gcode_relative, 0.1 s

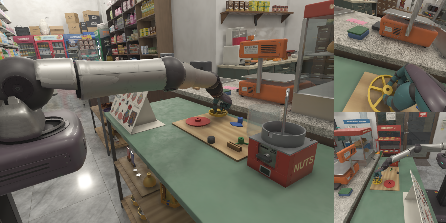R 841 229 55, 6 40 -92, 99 -15 0, 11, tips 15 28 124, 16 64 125, 6 44 69, -10 40 61, -21 40 55. Base. Camera 128 -511 391, 45 84 -31, 87 -50 -7

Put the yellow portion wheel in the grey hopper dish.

G91 G1 X-0.6 Y0.2 Z6.7 A0.0 B0.0 C0.0 S0.0
